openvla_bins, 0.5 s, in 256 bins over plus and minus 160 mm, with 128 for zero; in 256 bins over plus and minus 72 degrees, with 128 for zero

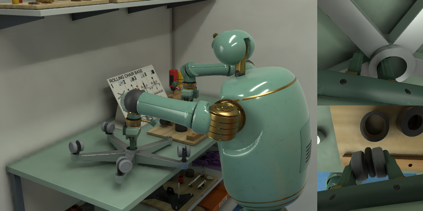R 149 32 1936, -1 96 26, 37 -24 90, 47. L -111 202 1712, -3 97 26, -12 25 -96, 25. Base. Camera 750, -2 -95 -31

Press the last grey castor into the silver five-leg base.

61 150 63 126 118 125 86 128 128 128 128 128 128 0 128 128 128
